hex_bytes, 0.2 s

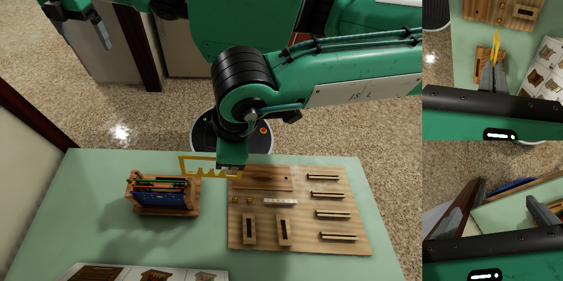R -348 321 528, 0 100 0, 97 0 -25, 110. L 24 383 192, -5 100 1, -5 1 -100, 2. Base. Camera 656, -2 85 53, 100 2 0

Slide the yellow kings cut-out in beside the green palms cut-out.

7FF7FC8028008008000005A47B87DC7F97DC7FDFEE800800800
